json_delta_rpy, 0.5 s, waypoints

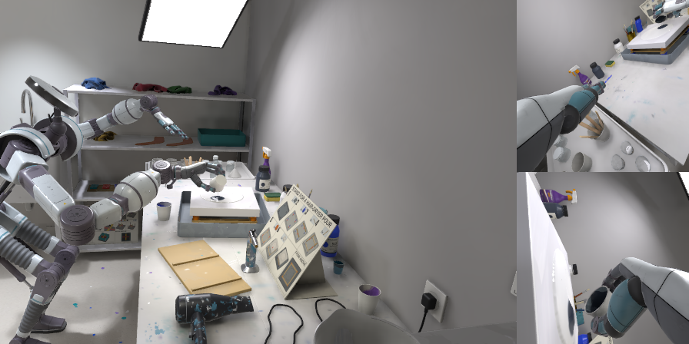R 930 -166 995, 84 -37 -40, 54 62 57, 53, tips 22 20 153, 30 94 154, 6 93 154. L 598 536 1032, 1 0 -100, -97 25 -1, 35, tips 73 -128 92, 38 -177 119, 6 -190 126. Base. Camera 938 -1932 1560, 10 96 -27, 99 -8 8

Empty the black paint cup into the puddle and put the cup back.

{"right": {"position": {"x": 2.4, "y": -10.4, "z": 0.8}, "rotation": {"roll": 13.8, "pitch": 3.8, "yaw": 0.9}, "grip": 0.32, "thumb": {"thumb_x": -0.4, "thumb_y": 5.0, "thumb_z": -0.7}, "index": {"index_x": 0.0, "index_y": -2.1, "index_z": 0.1}, "middle": {"middle_x": 0.0, "middle_y": -1.1, "middle_z": -0.4}}, "left": {"thumb": {"thumb_x": -0.3, "thumb_y": -0.2, "thumb_z": -0.1}, "index": {"index_x": -0.1, "index_y": -0.3, "index_z": -0.3}}}
